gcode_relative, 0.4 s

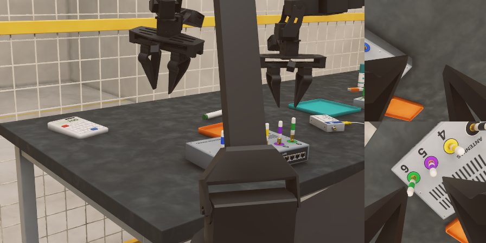R 367 -57 143, 1 0 -100, 62 78 0, 36. L 487 204 193, 16 -11 -98, 96 24 13, 36. Camera -217 846 376, 69 -68 -26, -70 -71 2

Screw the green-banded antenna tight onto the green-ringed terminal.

T1 G91 G1 X-6.0 Y-9.7 Z15.7 A-0.1 B0.1 C42.4 S35.6
